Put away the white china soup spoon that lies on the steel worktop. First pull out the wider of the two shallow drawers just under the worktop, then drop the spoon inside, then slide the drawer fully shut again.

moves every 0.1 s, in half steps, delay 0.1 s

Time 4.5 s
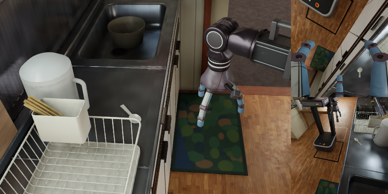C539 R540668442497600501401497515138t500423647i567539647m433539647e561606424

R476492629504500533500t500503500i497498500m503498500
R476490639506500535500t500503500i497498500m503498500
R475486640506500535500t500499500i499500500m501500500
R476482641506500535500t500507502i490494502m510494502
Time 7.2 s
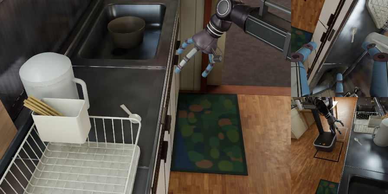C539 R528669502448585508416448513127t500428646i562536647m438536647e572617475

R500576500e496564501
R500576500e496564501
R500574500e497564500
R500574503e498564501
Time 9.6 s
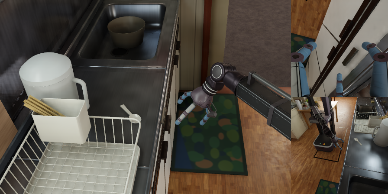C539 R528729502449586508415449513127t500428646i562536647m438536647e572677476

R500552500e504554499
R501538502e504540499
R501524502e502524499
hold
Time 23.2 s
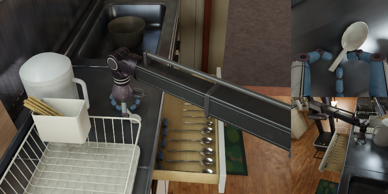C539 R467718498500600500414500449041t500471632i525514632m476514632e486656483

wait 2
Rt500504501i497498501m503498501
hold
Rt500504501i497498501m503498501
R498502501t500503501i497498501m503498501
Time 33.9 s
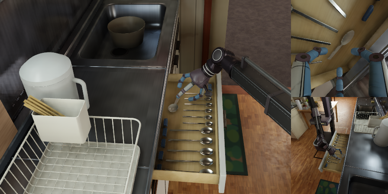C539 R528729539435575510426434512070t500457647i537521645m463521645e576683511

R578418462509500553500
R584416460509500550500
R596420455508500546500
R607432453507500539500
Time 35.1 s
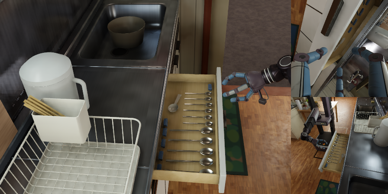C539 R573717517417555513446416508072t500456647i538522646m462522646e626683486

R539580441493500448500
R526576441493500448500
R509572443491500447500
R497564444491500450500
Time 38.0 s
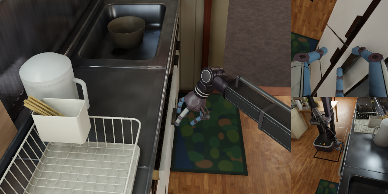C539 R523739508457590506411457513072t500456647i538523646m462522647e563683483

R458498507
R470500505i501502501
R477500504
R484500503
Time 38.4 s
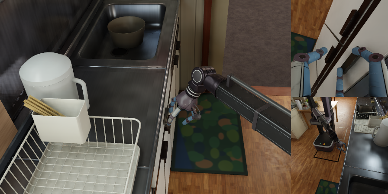C539 R516739509457590507411456513072t500456647i538523647m462523646e556683484

R488500502i501502500m499503500
R491500502
R491500502i501501500
hold
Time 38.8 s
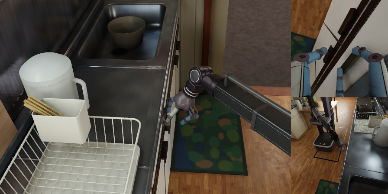C539 R514739509457590506411456513072t500456647i538523647m462523646e555683485

R493500501m499503501
R493500501
R491500502m498503501
hold
Ri501502500
Rm498504500
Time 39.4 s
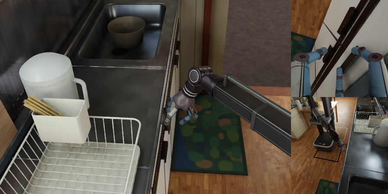C539 R513739510456590507411456513071t500456647i538521647m462521647e554683485

hold
Ri501503500m498505500
Ri501504500
Rm498506500
R496500501t500497500i503506500m495508500
R510500499t500491500i509509500m489511500
R529500497t500486500i516513499m483515499
R556500492t500484500i523517498m476519498
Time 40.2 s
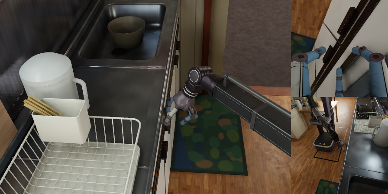C539 R514739509456590507411456513081t500450647i542524646m458523646e554683485

R582500488t500483500i525517496m474519496
R600500485t500484500i516508499m480512497
R605500484t500483500i510503501m490503501
R593500486i505500502
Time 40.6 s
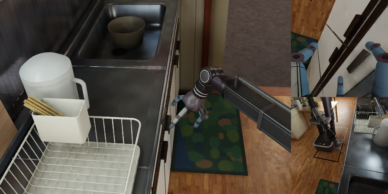C539 R525739508456590506411456513140t500428647i568541644m429544644e563683483

R575500489i502500502m501497503
R549500493t500497500
hold
hold
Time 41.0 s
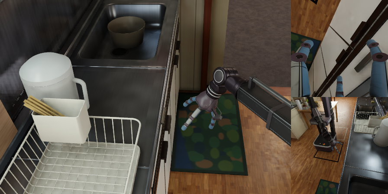C539 R536739506456590507411456513142t500418647i572541646m429542647e574683480

hold
R503500500
hold
hold
hold
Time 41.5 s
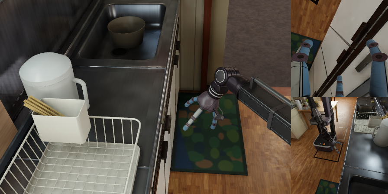C539 R537739506456590506411456513142t500418647i571541647m429541647e576683480

hold
hold
hold
hold
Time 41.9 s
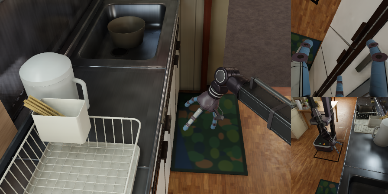C539 R537739506456590506411456513142t500418647i571541647m429541647e576683480

hold
hold
hold
hold
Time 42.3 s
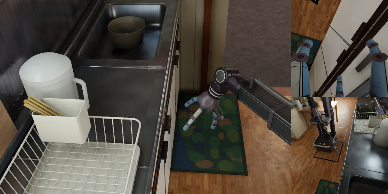C539 R537739506456590506411456513142t500418647i571541647m429541647e576683480

done
